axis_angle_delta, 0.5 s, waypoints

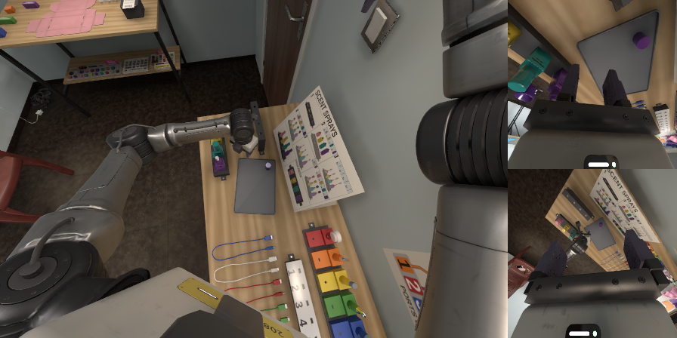R 640 44 591, 22 10 -97, 0 -100 -10, 94. L 491 188 132, 0 0 -100, -19 -98 0, 41. Base. Head 24 69. Camera 211 22 750, 33 15 -93, 40 -91 0

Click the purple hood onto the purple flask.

right position: 0.0 0.0 0.0
left position: 1.5 -10.1 -5.1; rotation: -0.86 0.38 0.34 0.1
base: 0.0 0.0 0.0
